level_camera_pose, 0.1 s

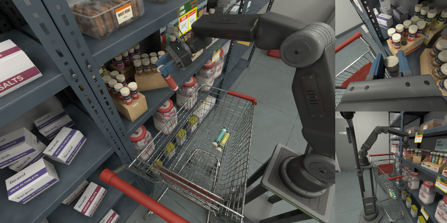R -42 381 519, -84 40 -36, -40 -2 92, 32. Camera 1505, -4 78 63, 100 5 0
R490595380416540464460498592032

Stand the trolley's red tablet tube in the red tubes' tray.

R486593383409527470468498595000
